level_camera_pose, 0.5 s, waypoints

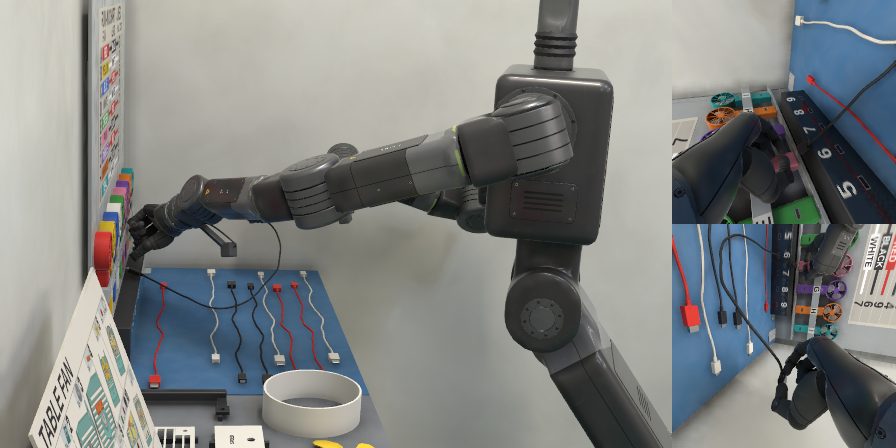R -128 476 2006, -42 64 64, -84 0 -54, 5, tips 18 33 106, 19 60 108, 6 45 63, -10 43 56, -22 42 51. L -354 502 1757, -76 65 -7, 9 0 -100, 0, tips 17 -38 106, 18 -57 108, 6 -44 74, -10 -41 66, -21 -39 60. Base. Camera 601, 1 23 97, 100 -6 0
R468619751458564564416500446005t500500500i500500500m500500500r500500500l500500500 L411626689424565493509500400000t500500500i500500500m500500500r500500500l500500500 B500500500

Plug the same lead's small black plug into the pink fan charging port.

R468619751459564565415500447000t501511494i502489494l501500500 L412625689424564493509500400000i500500501
